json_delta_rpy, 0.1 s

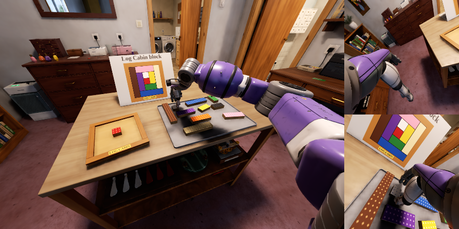R 622 -376 51, 0 0 -100, 95 -32 0, 46, tips 15 16 124, 24 77 125, 6 78 125, -10 41 66. L 462 353 246, 0 0 -100, -100 0 0, 96, tips 15 12 123, 21 -106 124, 4 -106 125, -12 -107 122. Base. Head -35 37. Camera 199 -50 377, 65 -46 -61, -58 -81 0

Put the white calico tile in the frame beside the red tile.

{"right": {"position": {"x": -0.8, "y": -0.3, "z": -8.4}, "grip": 0.40, "thumb": {"thumb_x": 0.1, "thumb_y": 2.1, "thumb_z": 0.1}, "index": {"index_x": 0.0, "index_y": -2.6, "index_z": 0.0}, "middle": {"middle_x": 0.0, "middle_y": -2.1, "middle_z": 0.0}}}
